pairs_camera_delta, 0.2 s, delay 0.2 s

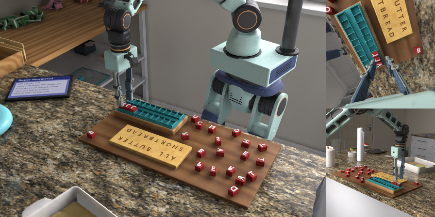R -133 -39 1317, 2 83 55, -62 44 -65, 34. Base. Camera 785, -2 -83 -55

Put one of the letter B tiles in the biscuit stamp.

position x=-48 y=+30 z=-43 rotation rx=+0.3 ry=+32.2 rz=+21.5 | base forward=+0 left=+0 turn_left=+0.0
